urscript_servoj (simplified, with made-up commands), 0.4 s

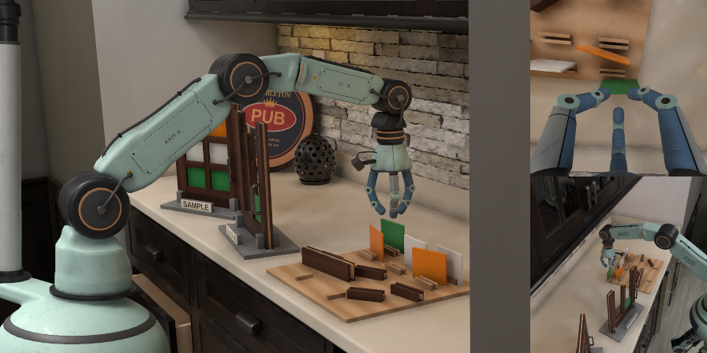R joints 28 44 57 4 73 -69, 557 -294 105, -1 0 -100, 76 64 0, 30, tips 0 -23 147, 20 11 147, -20 11 147. Torso joints 282. Base. Camera -1045 -1320 615, 74 64 -22, 65 -76 -5
servoj([0.4852, 0.7616, 1.0001, 0.0622, 1.2721, -1.2005])
rq_move(202)
set_thumb([0.000, -0.023, 0.147])
set_index([0.020, 0.011, 0.147])
set_middle([-0.020, 0.011, 0.147])
set_torso([0.282])
set_base([0.000, 0.000, 0.0000])

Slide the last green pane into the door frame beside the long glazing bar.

servoj([0.4779, 0.7832, 1.0434, 0.0628, 1.2066, -1.2060])
set_index([0.020, 0.012, 0.147])
